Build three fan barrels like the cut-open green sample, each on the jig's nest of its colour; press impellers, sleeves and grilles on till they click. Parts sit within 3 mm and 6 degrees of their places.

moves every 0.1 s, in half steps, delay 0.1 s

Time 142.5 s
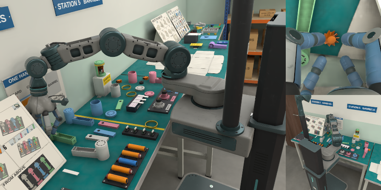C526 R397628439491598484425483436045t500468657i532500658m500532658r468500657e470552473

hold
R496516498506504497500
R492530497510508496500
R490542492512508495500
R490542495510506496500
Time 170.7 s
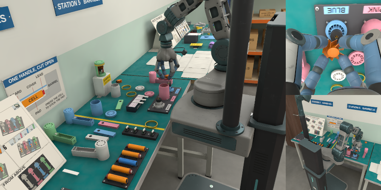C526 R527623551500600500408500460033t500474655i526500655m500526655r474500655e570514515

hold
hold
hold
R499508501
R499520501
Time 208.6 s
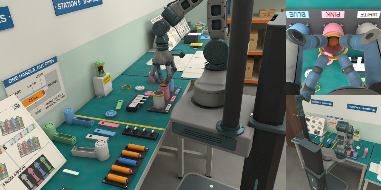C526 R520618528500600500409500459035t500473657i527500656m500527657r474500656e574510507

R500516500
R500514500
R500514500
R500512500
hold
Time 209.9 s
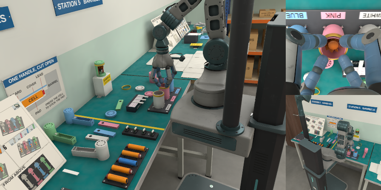C526 R520622528500600500409500459040t500470656i529500656m500529656r471500656e571510508

R493484504t500498501i504500501m500504501r496500501
R485472511t500504500i496500500m500496500r504500500
R465474529t500505500i496500500r504500500
R441480548t500505500i495500500m500495500r505500500
R423492562t500505498i493500498m500493498r507500498
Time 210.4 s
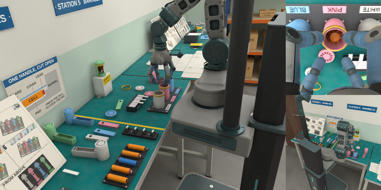C526 R516618531500600500409500459050t500466658i535500657m500535658r465500657e570510509

R420500567t500501500i498500500m500499500r502500500e426520540
R419510568e424528545
R420518567
R418524567
R418528564
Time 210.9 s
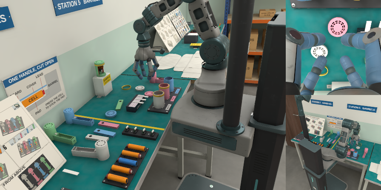C526 R496618548501600499409500459044t500468657i531500657m500532657r469500657e550516520

R419532563
R421536561
R424538559
R428536552
R443530538
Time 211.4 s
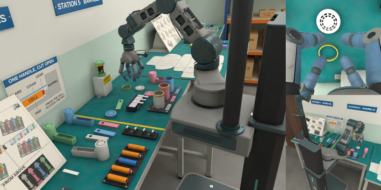C526 R477626563501600499409500459045t500468658i531500657m500532657r469500657e528527532

R459522526
R478512515
hold
hold
hold
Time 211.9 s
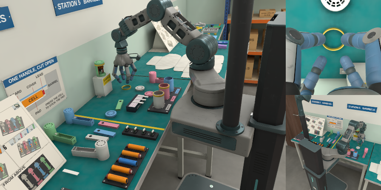C526 R466632571501600500409500459045t500468658i531500657m500532657r469500657e519534536

R500514500
R500528500
R501534499
R501530499e498518504
R501524499
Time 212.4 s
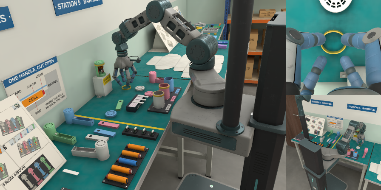C526 R466636571500600500409500459045t500468658i531500657m500532657r469500657e518536537

R500520500
R497514500
R500512500t500505500i496500500m500495500r504500500
R500508500t500501500m500498500
Rm500501500
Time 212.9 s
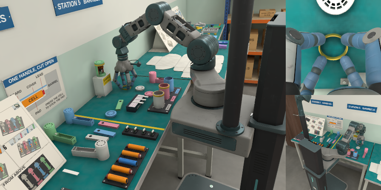C526 R466641571500600500409500459044t500468658i531500657m500532657r469500657e517538537

R500508500t500501500i498500500m500499500r502500500
Rt500509497i489500496m500487496r511500496
Rt500507498i492500497m500490497r508500497
Rt500506498i492500497m500491497
R501506499t500505498i492500497m500493497r507500497
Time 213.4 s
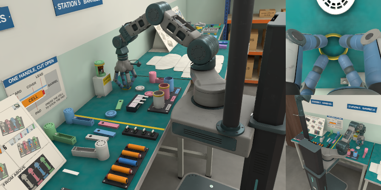C526 R466641571500600500409500459035t500473656i527500657m500527656r473500656e517538537

R506494497i491500497m500491497r508500497
R513476494t500506498i490500496m500490496r510500496
R532450487t500507498i489500496m500489496r511500496
R552436480t500508497i488500495m500488495r512500495
R571436474t500509496i486500494m500486494r513500494
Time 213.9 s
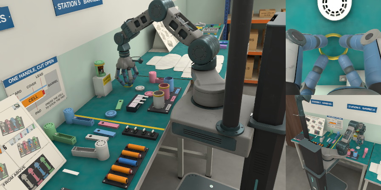C526 R469636570500600500409500459035t500473657i527500657m500527657r473500656e521534536

R582440471i485500494m500485494r514500494
R591448469t500510496i484500493m500484493r516500493
R595456468t500511495i483500492m500483492r517500492
R598466465t500512495i481500492m500482492r518500492
R601472465t500513495i480500491m500480491r519500491
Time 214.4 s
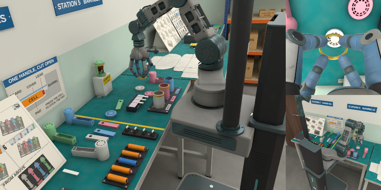C526 R493620561499600501409500459035t500473656i527500657m500527657r473500656e542520527

R601480465t500513494i479500490m500479490r520500490
R602486467t500514493i478500489m500478489r521500489
R598492468t500515493i477500488m500477488r523500489
R592498470
R570506476t500517492i475500487m500475487r525500487
